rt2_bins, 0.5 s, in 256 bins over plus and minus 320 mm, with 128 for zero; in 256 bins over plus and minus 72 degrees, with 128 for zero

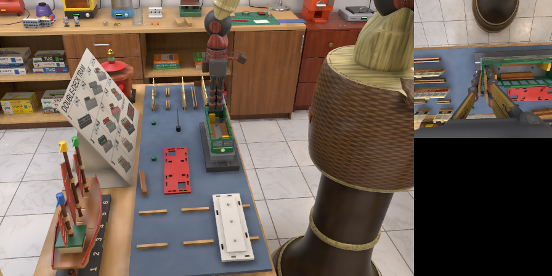R 512 -28 109, 0 0 -100, -27 96 0, 3. Base. Camera 362 1057 711, 13 -82 -56, -99 -17 1

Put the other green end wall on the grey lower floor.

0 128 128 126 128 128 128 221 128 128 128
